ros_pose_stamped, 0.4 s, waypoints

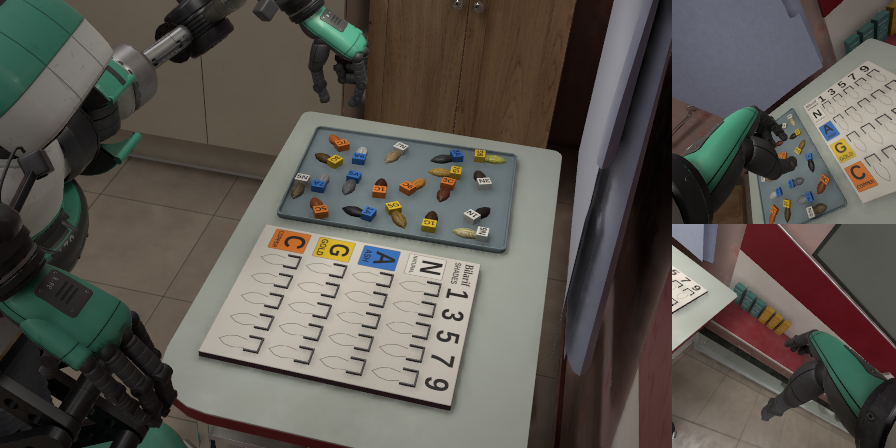R 419 -350 329, 0 0 -100, 100 0 0, 96, tips 15 -12 123, 21 106 124, 4 106 125, -13 107 122, -28 104 102. L 465 321 266, 0 0 -100, -100 0 0, 16, tips 15 -25 125, 15 -69 125, 6 -43 74, -10 -40 66, -21 -39 60. Base. Camera 752 -830 950, -19 76 -62, 97 26 2
right_pose: {position: {x: 0.4192, y: -0.3500, z: 0.3289}, orientation: {x: -0.707, y: -0.707, z: 0.000, w: 0.000}}
right_gripper: {position: 0.0960}
right_thumb: {thumb_x: 0.0150, thumb_y: -0.0120, thumb_z: 0.1231}
right_index: {index_x: 0.0211, index_y: 0.1056, index_z: 0.1242}
right_middle: {middle_x: 0.0040, middle_y: 0.1063, middle_z: 0.1253}
right_ring: {ring_x: -0.0125, ring_y: 0.1067, ring_z: 0.1216}
right_little: {little_x: -0.0281, little_y: 0.1044, little_z: 0.1022}
left_pose: {position: {x: 0.4650, y: 0.3210, z: 0.2660}, orientation: {x: 0.707, y: -0.707, z: 0.000, w: 0.000}}
left_gripper: {position: 0.0161}
left_thumb: {thumb_x: 0.0149, thumb_y: -0.0249, thumb_z: 0.1248}
left_index: {index_x: 0.0153, index_y: -0.0687, index_z: 0.1252}
left_middle: {middle_x: 0.0064, middle_y: -0.0434, middle_z: 0.0742}
left_ring: {ring_x: -0.0099, ring_y: -0.0404, ring_z: 0.0662}
left_little: {little_x: -0.0214, little_y: -0.0389, little_z: 0.0596}
base: {forward: 0.0000, left: 0.0000, turn_left: 0.000}

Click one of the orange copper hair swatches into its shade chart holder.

right_pose: {position: {x: 0.4196, y: -0.3501, z: 0.3286}, orientation: {x: -0.707, y: -0.707, z: 0.000, w: 0.000}}
left_pose: {position: {x: 0.5367, y: 0.4045, z: 0.1755}, orientation: {x: 0.688, y: -0.726, z: 0.007, w: -0.004}}
left_thumb: {thumb_x: 0.0148, thumb_y: -0.0249, thumb_z: 0.1248}
left_index: {index_x: 0.0148, index_y: -0.0688, index_z: 0.1253}
left_middle: {middle_x: 0.0064, middle_y: -0.0434, middle_z: 0.0743}
left_ring: {ring_x: -0.0101, ring_y: -0.0402, ring_z: 0.0658}
left_little: {little_x: -0.0212, little_y: -0.0389, little_z: 0.0596}
